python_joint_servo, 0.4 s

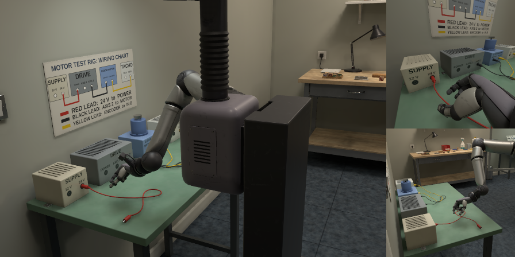R joints 106 39 27 116 1 61 19, 530 -149 91, 58 48 -66, 64 -77 1, 14, tips 12 21 104, 13 58 105, 5 37 62, -9 34 55. Torso joints 845. Base. Camera -299 756 660, 45 -84 -30, -88 -47 -3
arm.servo_j([1.848, 0.675, 0.467, 2.027, 0.016, 1.069, 0.323])
arm.gripper.move(0.014)
arm.move_thumb(0.012, 0.021, 0.104)
arm.move_index(0.013, 0.058, 0.105)
arm.move_middle(0.005, 0.037, 0.062)
arm.move_ring(-0.009, 0.034, 0.055)
torso.move(0.845)
base.move(0.000, 0.000, 0.000)

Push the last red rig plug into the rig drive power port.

arm.servo_j([1.884, 0.923, 0.311, 2.039, -0.710, 0.696, 0.418])
arm.move_index(0.012, 0.058, 0.106)
arm.move_middle(0.005, 0.037, 0.061)
